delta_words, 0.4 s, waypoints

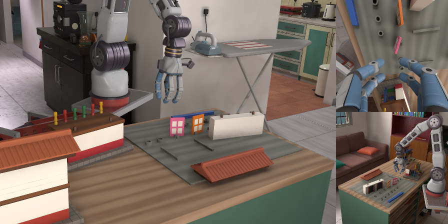R 18 449 1411, -9 99 -5, 48 0 -88, 32, tips 19 -24 147, 18 24 147, -18 24 146, -18 -24 146. Base. Camera 603, 2 34 94, 100 -5 0

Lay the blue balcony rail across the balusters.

R right 90 down 22 away 113 tipaway 2 tipright 2t500500500i500500500m500499500r500501500 B500500500
